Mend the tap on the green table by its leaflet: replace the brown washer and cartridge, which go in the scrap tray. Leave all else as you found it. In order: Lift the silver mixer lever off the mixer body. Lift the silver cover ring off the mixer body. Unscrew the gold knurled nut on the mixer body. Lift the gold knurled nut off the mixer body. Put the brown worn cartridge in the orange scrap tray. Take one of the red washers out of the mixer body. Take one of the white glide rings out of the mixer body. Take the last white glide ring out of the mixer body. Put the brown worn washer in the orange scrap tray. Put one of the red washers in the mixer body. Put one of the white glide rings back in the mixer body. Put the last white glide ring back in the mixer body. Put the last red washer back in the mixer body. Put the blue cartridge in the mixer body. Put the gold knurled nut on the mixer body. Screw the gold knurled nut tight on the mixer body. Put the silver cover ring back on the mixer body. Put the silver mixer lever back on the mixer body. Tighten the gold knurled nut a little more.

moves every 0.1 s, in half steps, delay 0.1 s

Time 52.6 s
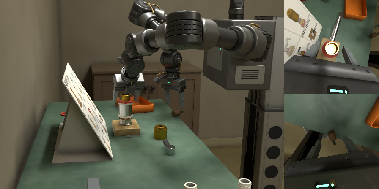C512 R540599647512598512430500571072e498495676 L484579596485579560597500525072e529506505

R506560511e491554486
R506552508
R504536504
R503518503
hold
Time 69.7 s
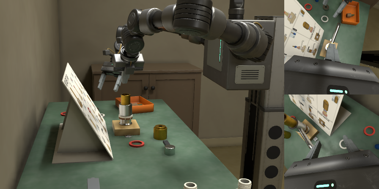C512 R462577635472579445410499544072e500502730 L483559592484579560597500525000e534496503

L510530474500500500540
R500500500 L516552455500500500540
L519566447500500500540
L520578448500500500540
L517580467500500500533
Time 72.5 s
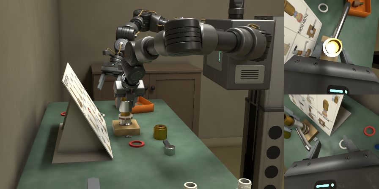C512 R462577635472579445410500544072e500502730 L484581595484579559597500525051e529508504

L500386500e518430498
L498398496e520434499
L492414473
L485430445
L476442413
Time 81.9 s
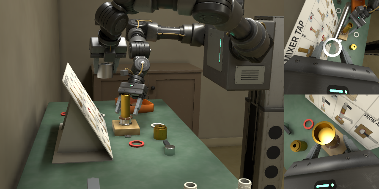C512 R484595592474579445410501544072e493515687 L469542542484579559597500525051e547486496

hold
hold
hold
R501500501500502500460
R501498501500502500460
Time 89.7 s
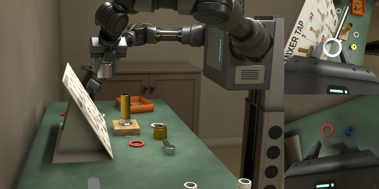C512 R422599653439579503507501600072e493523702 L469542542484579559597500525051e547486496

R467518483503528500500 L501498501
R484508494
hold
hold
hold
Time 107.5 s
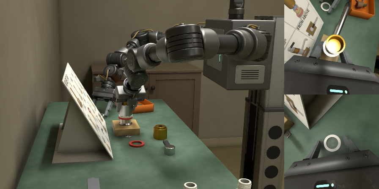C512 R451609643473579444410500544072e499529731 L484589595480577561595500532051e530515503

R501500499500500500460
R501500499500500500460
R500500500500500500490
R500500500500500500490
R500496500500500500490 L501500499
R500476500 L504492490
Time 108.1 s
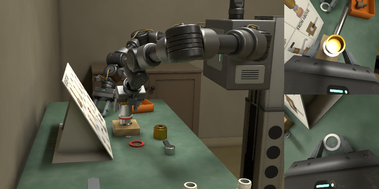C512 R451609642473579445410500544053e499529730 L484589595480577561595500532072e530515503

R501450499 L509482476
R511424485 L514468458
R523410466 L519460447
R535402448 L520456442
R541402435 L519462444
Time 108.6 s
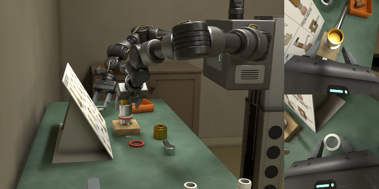C512 R453594639473579445410500544053e499519730 L486583588480577561595500532072e537511496

R546408426 L519478444499502499500
R550414421e488436448 L517498443e542492468
R553420418e489438438 L518522435499504499500
R556424413e490442431 L518538430499504499500
R557432408e492446422 L520550428499504499500
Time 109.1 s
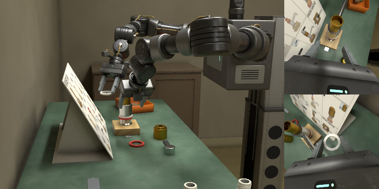C512 R464574622473579445410500544053e496505718 L491582574481577560595500530072e548511488

R561440404e495448414 L518556430497504500500
R562450402e497454408 L518558435497506500500
R564460401e500462402 L517558437
R557484411e502476409 L515552446499504499500
R549506426e501496422 L512548451
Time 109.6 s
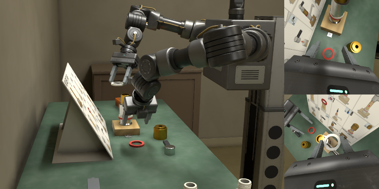C512 R479562599473579445410500544053e496495696 L495594558484578560596500527072e556517483

R531528455e498514449 L508534464
R512538481 L506526476499502501500
R501530499 L504512487
hold
hold
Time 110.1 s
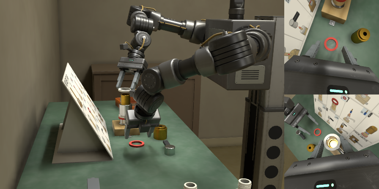C512 R484568592473579445410500544053e495499690 L497601551484579560597500525072e558519482

L501500501
hold
R500506503 L499506507
R502520507 L498518514
R502538507 L495528520
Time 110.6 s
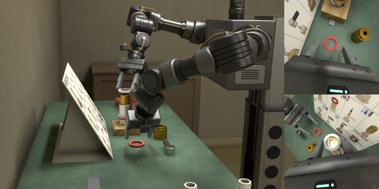C512 R484568592473579445410500544053e495500690 L497602552484579560597500525072e557519482

R502554504 L494534524
R500558503 L495530523
R500550500 L495522517
R500532500 L498512509
L499504504
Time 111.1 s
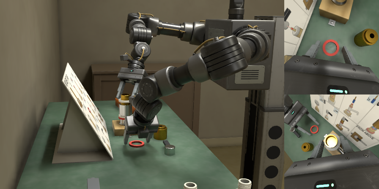C512 R484580592473579445410500544053e493508690 L496608556485579560597500525072e553523484

hold
R500502503
hold
R500502503500500500519 L500500500499500499460
L501500501499500499460
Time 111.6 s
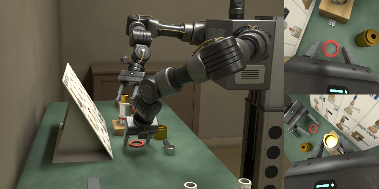C512 R484580592473579444410500544053e493509690 L496609557484579560597500525072e553523484

L501500501500500500460
L500500500500500500460
L500498500500500500490
L500500500500500500490
R501496501 L500496500500500500490
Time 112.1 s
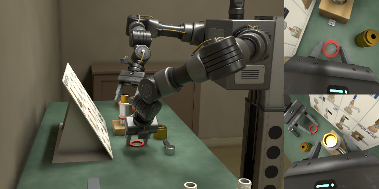C512 R484581593473579445410500544072e493509690 L496609557485579559597500525055e553523485

R509484519 L500486500
R519468539 L500468500
R527456557 L501450501
R527454563500502500500 L500436506
R503462576500504500500 L497426519
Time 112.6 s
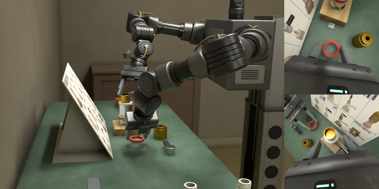C512 R488574602472579445410500544072e494503699 L496601557485579559597500525055e554519483

R471474588500508500500e512478587 L489422533
R441488600501512499500e516490601 L486422544
R427496607501514499500e519500601 L485422549e477456519
R421500607500516500500e521512598 L485426549
R418504604500518500500e524514595 L485428549
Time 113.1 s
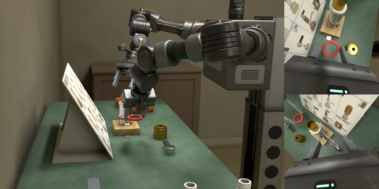C512 R476570624468579447415500552072e498502721 L493583566485579559597500525055e551510486

R417508603500518500500 L485432552
R415514604500518500500 L484434556
R415518604500518500500 L483440560
R414520603500520500500 L480442566
R415524601500520500500 L479448570
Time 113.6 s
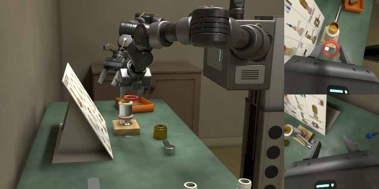C512 R456573648461579453423500564072e503507738 L489568579485579559597500525055e543502493

R417528600500518500500e520522543 L479456570
R417532600501518501500e517520535 L478470575
R418536598501516501500e512520525 L478486572
R422540594500516500500 L487508550
R426542590500514500500 L494526522
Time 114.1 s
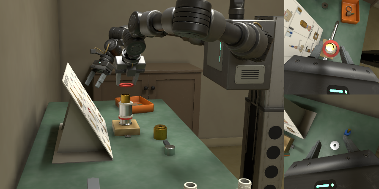C512 R437581671455579459433500574072e507512746 L484562595485579559597500525055e532498504

R441536568499512501500 L500532503
R460528547 L501530499503500500500
R478514524501504501500 L501518499
R492506512
hold
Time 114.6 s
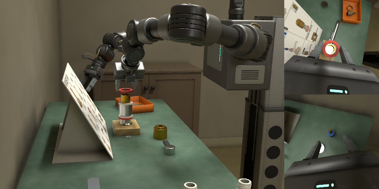C512 R427587681452579461437500578072e507516747 L484568596485579560597499525055e531502504

hold
hold
hold
R492512488 L500510500e500496500
R483528477 L500520500e497500503
R475546469 L500528500e494510503
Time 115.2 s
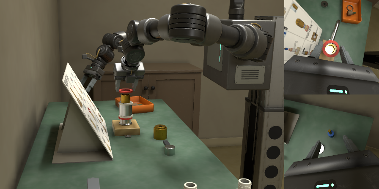C512 R426589679452579461437500578072e506518744 L484569596485579560597500525055e531501504

R469556469 L499532499e494520500
R465558470 L500536500
R466558472 L501538499
R474542479 L501532501
R484530485 L501524499
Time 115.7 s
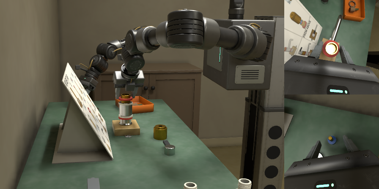C512 R419602672452579461437500578072e500526733 L484577595485579560597499525055e530506504

R490512493 L500512500
R497504497 L500504500499500501500
hold
hold
hold
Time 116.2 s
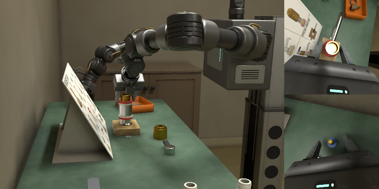C512 R418604672452579461437500578072e500527732 L484579595485579560597500525055e529507504

R500500500500500500460 L500502500500500500517
R500500500500500500460
R500500500500500500460
R500500500500500500460
R500500500500500500460 L501498501
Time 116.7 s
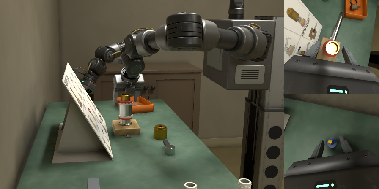C512 R418604672452579461437500578032e500527732 L484579595485579560597500525072e529507505

R500500500500500500464
hold
hold
R500488500 L502492489
R500468500 L507480471
R508448488500498500500 L512466451
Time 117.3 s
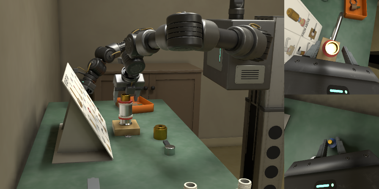C512 R418603672452579461437500578028e500526732 L484578595485579560597500525072e531506503

R526438469500496500500 L517456440
R544438446500492500500 L513458441499482499500
R558440428500490500500 L506468452494454497500
R566444419500488500500 L510490463487424491500e517464496
R567448418499486499500 L526514469477406484500
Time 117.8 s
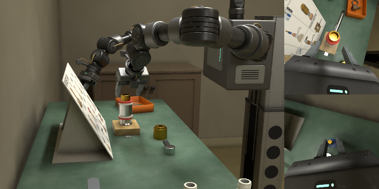C512 R426589661454579459433500575028e500518733 L487570582475580554591500542072e540501495

R569450416499486499500e495462482 L540530471471396473500
R570452415499486499500 L543532474469392463500
R571452411500484500500 L540530477472388453500
R574454408500484500500 L542528481481386447500e436448615
R574454408500484500500 L543528485491386448500e455476581
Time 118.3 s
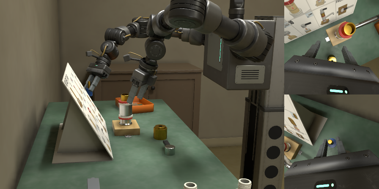C512 R442578642459579454425500566028e498509727 L495576576472596510529498596072e527487516

R575454406500484500500 L545528490499384453500e471502547
R575454406500484500500 L544528494506380464500e482520516
R575456406501484499500 L539526495506378478500e490528496
R575456406500484500500 L537526498504376490500e494524492
R577458407500484500500 L537528498503376497500e497524489
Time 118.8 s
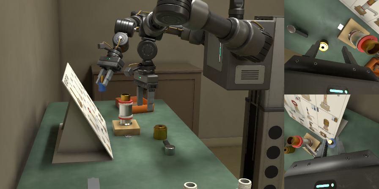C512 R460567620465579449417500556028e496501713 L505582574499600500438500578072e522490521

R577460407500486500500 L537528498500374500500e497524489
R577464407500486500500 L537530498500374500500e495526490
R574472408500488500500 L535530497500376500500e495524493
R571484413499488499500 L537530498500380500500e494524497
R558500431499492499500 L534528499500394500500e494524497
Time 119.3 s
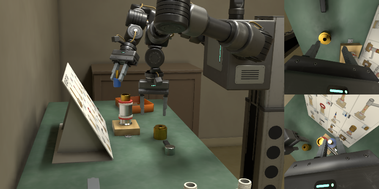C512 R478559599471579446412500547028e496494695 L513589574500600500401500490072e521495519

R534518460499494499500 L530524500500416500500e494520500
R512526487 L521518500500444500500e497510497
R500520500 L510508501500472500500
hold
L501498501
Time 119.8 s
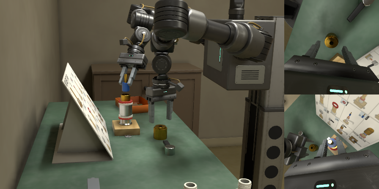C512 R484563592473579444410501544028e496497691 L518594574500600500419500442072e521498519

hold
R500500500501500501500 L501502499
R500508500 L500518500
R500518500 L500538500
R500528500 L501556499
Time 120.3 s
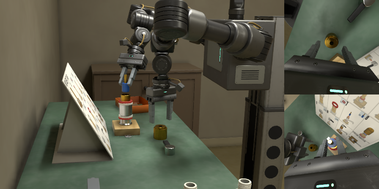C512 R484563592473579445410500544028e495498690 L518595574500600500418500442072e520501520

R500532500 L500562500
R500528500 L500554500
R500522500 L501538501
R501514501 L500520500
hold
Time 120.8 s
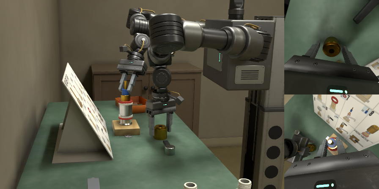C512 R484570591473579445410500544028e494502690 L518607574500600500418500442072e518510520

hold
hold
R500502500500500500540 L500500500500500500460
R500502500500500500540 L500500500500500500460
R500502500500500500540 L500500500500500500460
R500500500500500500532 L500500500500500500460
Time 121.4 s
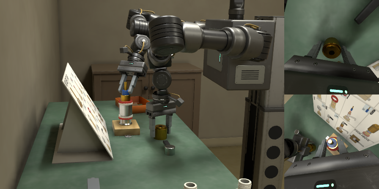C512 R484570591473579445410500544047e494502690 L518608574500600500418500442051e518510520

L500500500500500500490
L500500500500500500490
R503494508 L500492500500500500490
R511480524 L500478500
R520466543 L500456500500498500500
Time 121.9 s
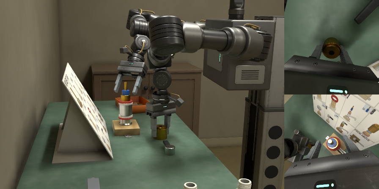C512 R484570592473579445410500544072e495501691 L518607573500600500418500442050e518509520

R528456555 L501432501500490500500
R524458565e510460560 L496414504500484500500e518424498
R505472575 L485406511500478500500
R480494584 L474404517500476500500
R456514595 L468406520500472500500
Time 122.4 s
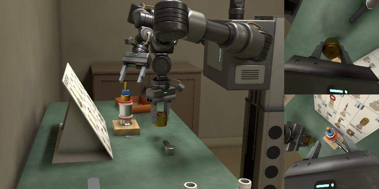C512 R488562606472578445410499544072e496495707 L517590574500600500425500434050e522494520

R442526602 L468406520499472499500
R437534602 L470408518501470499500e523432516
R436538599 L468408520500470500500e527420524
R436542596 L465412520500470500500e528420528
R436548596 L461414524500470500500e523432534
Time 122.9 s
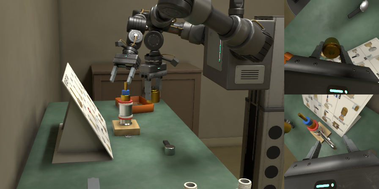C512 R472569631473579445410500544072e500505731 L509566579500600500445500417050e527476524

R435552595 L456418527500468500500e514448535
R436558593 L450420530500468500500e509456541
R437560589 L443428532500470500500e505454554
R439564588 L436442537500472500500e504454566
R440566586 L430460541499474501500
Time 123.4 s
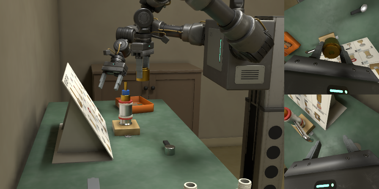C512 R457583652473579444410500544072e506515744 L497549586501600500467500406050e529465535

R443572583 L431486543499478501500
R445572577 L441514535500482500500
R452568567 L458536522501486501500
R464552548 L479540508501490501500
R477534531 L496530502
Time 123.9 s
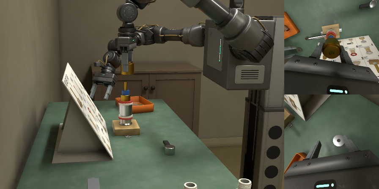C512 R446598669473579444410500544072e508524749 L485551593501600500480500402050e524468546

R491516513 L503516500
R497506506
hold
hold
hold
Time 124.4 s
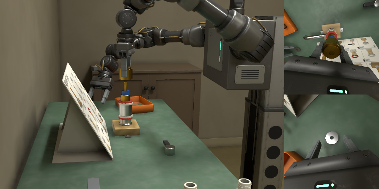C512 R444601671473579444410500544072e508525748 L485554593500600500481500402050e523469546

R501498499
hold
R501496499
R501498499
R501498499 L500498500
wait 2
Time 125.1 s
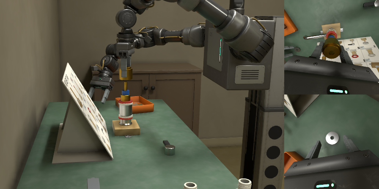C512 R444600671473579444410500544072e508525749 L485554593500600500481500402050e523469546

L501512501
L501526501
L500544500
L501552499e484526499
Re499494499 L501556499
L500554500
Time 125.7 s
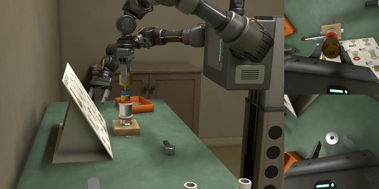C512 R444601671473579444410500544072e508525748 L485562593500600500481500402050e520474545

L500550500
L500548500
L501540499
L501532499
hold
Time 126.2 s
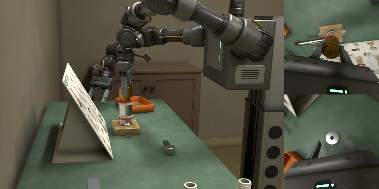C512 R444600671473579444410500544072e508524748 L485573593500600500481500402050e516481545

L503506500
hold
hold
L503504500500510500500
L503504500500528500500
L503504500500568500500e505486510
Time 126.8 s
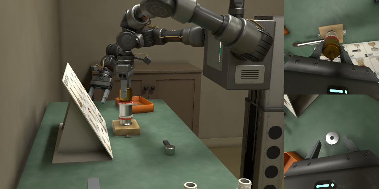C512 R444601671473579444410500544072e508525748 L484575594500600500478500402050e516482545

L503504500500606500500
L503504500500630500500
L503504500500636500500e508478515
L503504500500638500500
L503504500500638500500
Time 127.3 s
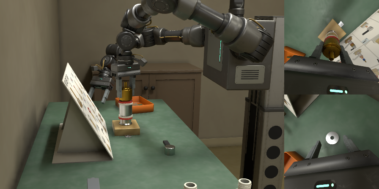C512 R444600671473579444410500544072e508525748 L484575593500600500411500454050e518476548

L503504500500640500500
L503504500500640500500e503492508
L503504500500640500500e500498503
L503504500500638500500e499502499
L503504500500638500500e499502499
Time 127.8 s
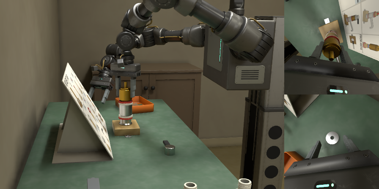C512 R444600671473579444410500544072e508524748 L484575593500600500419500559050e519474550

L503504500500640500500e499504499
L503504500500640500500
L503504500500638500500e500502497
L503504500500638500500
L503504500500638500500e498504496
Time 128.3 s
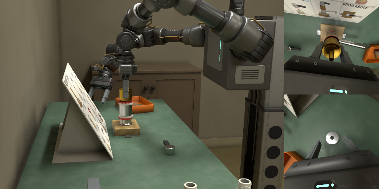C512 R444600671473579444410500544072e508525748 L484575593500600500516500599050e519474550

L503504500500640500500
L503504500500640500500e497506494
L503504500500640500500
L503504500501640499500e498504496
L503504500500638500500e500502500
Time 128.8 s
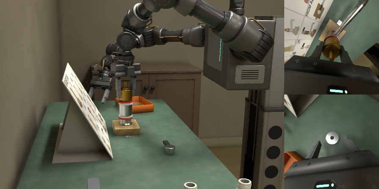C512 R444600671473579444410500544072e508525748 L484575594500600500595500530050e519474550

L503504500500638500500e497506494
L503504500500638500500
L503504500500638500500
L503504500500624500500
L503504500500604500500
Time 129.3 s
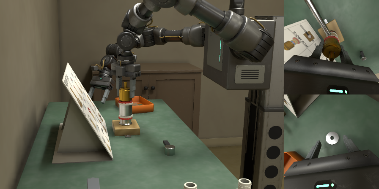C512 R444600671473579444410500544072e508524748 L484575594500600500571500429050e519472551

L501504499500566500500
L501504499500532500500
hold
hold
hold
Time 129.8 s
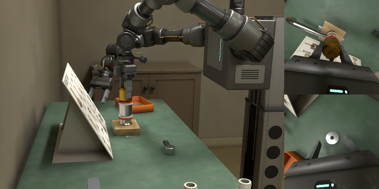C512 R444600671473579444410500544072e508524748 L484575594500600500539500408050e520471552

L503504500500490500510
L503504500500472500500
L501504499500432500500
L499500499500394500500
L500498500500370500500
